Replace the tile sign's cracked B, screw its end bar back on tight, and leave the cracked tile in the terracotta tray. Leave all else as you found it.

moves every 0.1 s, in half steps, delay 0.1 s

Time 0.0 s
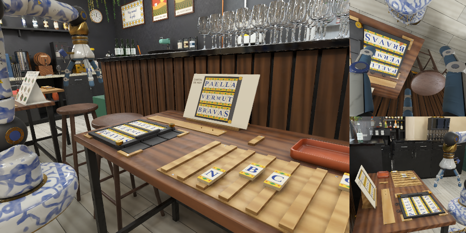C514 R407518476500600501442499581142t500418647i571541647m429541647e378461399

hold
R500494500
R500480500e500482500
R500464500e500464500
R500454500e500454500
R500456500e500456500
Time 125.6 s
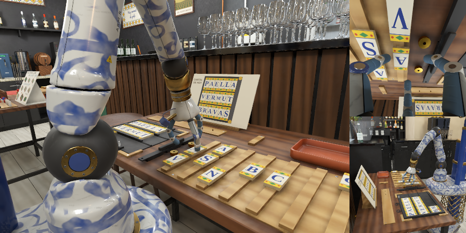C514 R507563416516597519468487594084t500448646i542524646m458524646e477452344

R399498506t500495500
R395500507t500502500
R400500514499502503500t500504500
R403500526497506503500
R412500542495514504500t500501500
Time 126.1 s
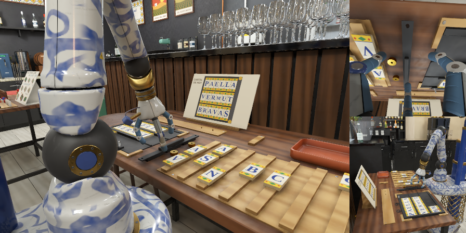C514 R481563418516597518469488594099t500441647i549529647m450529647e466450343

R417500557493524504500
R422500566491532505500
R426500573489534505500
R427500575489534505500
R427500575490532507500
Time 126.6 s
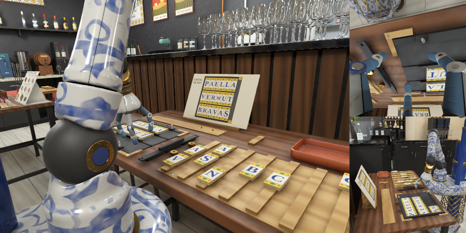C514 R460563434516599505493496600099t500442647i550529647m450529647e476457363

R427500575492532507500e494556596
R430500572491532505500e484560591
R440500563493528504500e477554574
R452500548495520504500e477542553
R470500530497514503500
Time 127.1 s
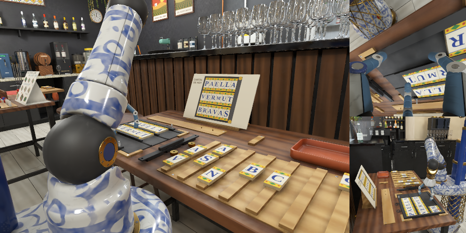C514 R442563451511599492521506598099t500442647i550529647m450529647e473471387

R485500513
hold
hold
hold
hold
Rt500508500i509505500m507495500
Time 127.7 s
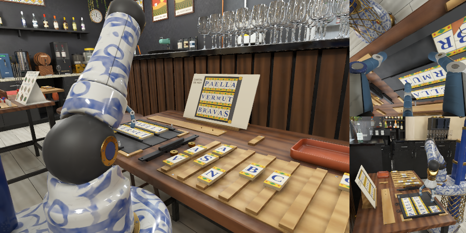C514 R439563454509599490525507597099t500442647i550529647m450529647e471475392

Rt500530500i513507500m523486500
Rt500531502i518510497m519489503
Rt500529500i517510496m518490502
Rt500518499i515509496m518489499
Ri512507496m517490497
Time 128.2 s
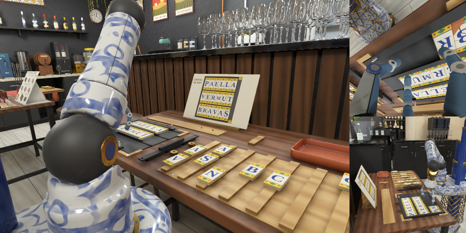C514 R439563454509599491525507597074t500478648i571541645m472516649e471475392

Ri510506496
Rm505497499
hold
hold
R500516500
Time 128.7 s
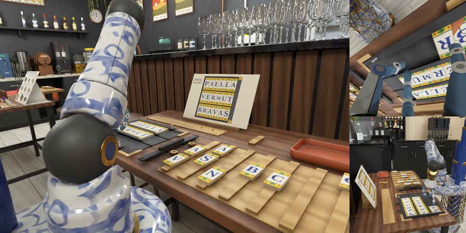C514 R439563454509599491525507597069t500485647i583548640m486508647e471475392

R501532502502500499500
R503536501
R501528497
R505516494
R510506491i499499500
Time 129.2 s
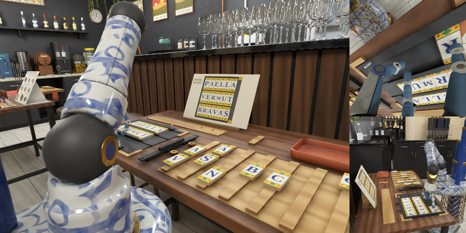C514 R440569454509599492525506597069t500485647i584549639m486508647e471477393

R524504476i498498501
R538502461i494495503
R552502451i491493505
R556502445i489492507
R558502442i488493508e526472456
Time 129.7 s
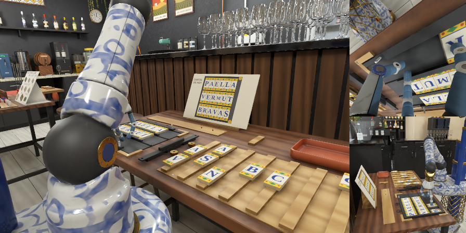C514 R449570444509599493525505597069t500485647i584547638m486508647e476469384

R558502442i487494509
R558502442i488495509
R556500445i501502500
R558500442i509506494
R556500445i513507489
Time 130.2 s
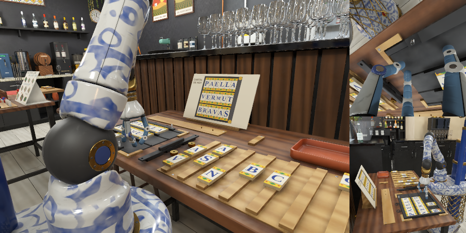C514 R463570431509599493525505597063t500485647i576545645m486508647e480463373

R553498448497500499500i511506490
R548498452i505502496
R537500464i499499501
R524498476i496498504
R513486488
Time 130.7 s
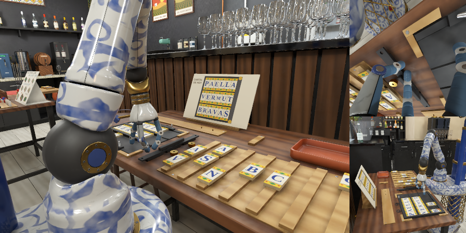C514 R475570419510599492525505597071t500485647i586550637m486508647e480457361

R503474497i498499502
R488476510
R479486521
R484496517e511508515
hold
